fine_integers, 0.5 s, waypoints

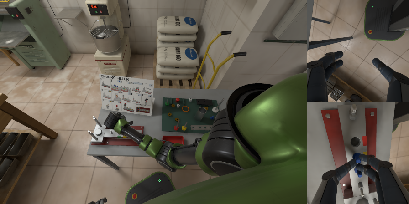R 501 -14 891, -16 4 -99, -86 49 16, 0, tips 0 -10 145, 12 11 147, -12 2 143. L 139 217 897, 27 -2 -96, -96 7 -27, 70, tips 0 44 145, 12 -43 147, -12 -43 147. Base. Head -28 54. Camera 95 -33 1736, 51 -27 -81, -47 -88 0
50109,-1435,89098,15262,-26066,-1744,0,0,-1036,14478,1152,1144,14733,-1151,151,14343,13850,21674,89736,-19979,21557,-3004,6971,0,4391,14528,1151,-4290,14652,-1152,-4290,14652,0,0,0,-4874,9494

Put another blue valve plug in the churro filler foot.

50056,-1536,89009,15247,-26050,-1747,2253,0,-2144,14482,1152,2030,14632,-1152,1741,14580,13871,21653,89747,-19982,21562,-2987,7035,0,4366,14530,1152,-4328,14653,-1151,-4328,14653,0,3,1,-4872,9494
